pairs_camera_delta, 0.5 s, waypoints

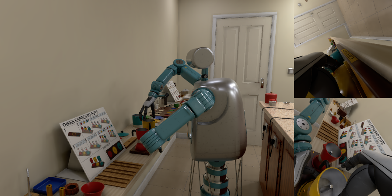R 9 128 1561, -1 99 16, -68 11 -72, 95, tips 15 -9 124, 24 98 127, 6 103 125. L 13 265 1576, -76 24 60, -59 13 -80, 76, tips 13 -3 125, 23 -96 127, 6 -92 125. Base. Camera 551, 0 -99 -16

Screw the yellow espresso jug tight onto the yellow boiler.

R: position x=+1 y=+1 z=+1 rotation rx=+0.0 ry=+34.6 rz=+5.4 grip=+1 thumb thumb_x=+0 thumb_y=+0 thumb_z=+0 index index_x=+0 index_y=+4 index_z=-2 middle middle_x=+0 middle_y=+1 middle_z=+0 | L: position x=-1 y=+0 z=+1 rotation rx=-0.3 ry=+0.1 rz=+0.3 grip=-15 thumb thumb_x=+2 thumb_y=-42 thumb_z=-6 index index_x=-2 index_y=+15 index_z=+2 middle middle_x=+1 middle_y=+22 middle_z=-3 | base forward=+0 left=+0 turn_left=+0.0
